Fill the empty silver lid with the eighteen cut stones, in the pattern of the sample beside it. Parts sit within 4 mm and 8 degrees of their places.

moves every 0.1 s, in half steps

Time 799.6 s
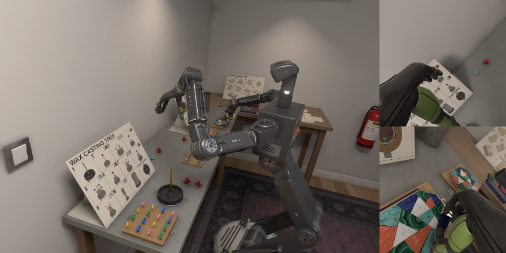C523 R589678695500600500498500600018t517523607i517568609m506545565r490542558l479541553e661607653 L486594501500600500584500445096t515512623i521394624m504394625r487393622l472396602e523604441

R501502498
hold
hold
R501500498500498500500
R501500498500496500500
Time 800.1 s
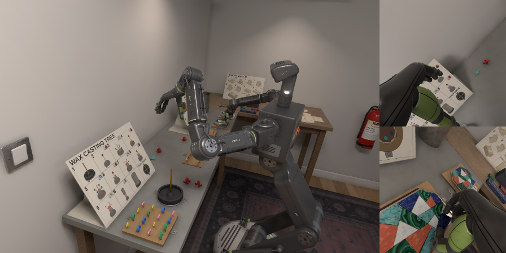C523 R589678695500600500497500600018t517523607i517568609m506545565r490542558l479541553e661607653 L486594501500600500584500445096t515512623i521394624m504394625r487393622l472396602e523604441

R499500498500494500500t500503499i501495498l500500499
R499500498500494500500t500501500i500498500l500500499
Rt500499500i500501500l500500501
Rt500496500i500504500l500500501
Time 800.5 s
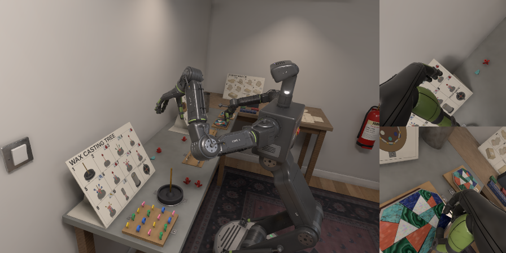C523 R589678694500600500494500600019t517523607i517569609m506545565r490542558l478541553e662607653 L486594501500600500584500445096t515512623i521394624m504394625r487393622l472396602e523604441

R502502499
Rt499499500i499504500m500499504r500499502l501499502
Ri499502499m500500506r500497503l501498503
Rm500500506r500499506l501498503
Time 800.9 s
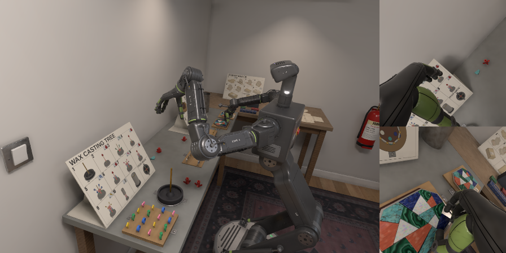C523 R589678695500600500494500600023t516521607i516573608m506544569r490540560l479539555e662607653 L486594501500600500584500445096t515512623i521394624m504394625r487393622l472396602e523604441

Rt500500499i500500499m500500505l501499503
Rt500500499l500500502
Rm500500502r500500502l500500502
R501498498t501505500i501495500r500500502l500500502
R501486498500498500500m500500501
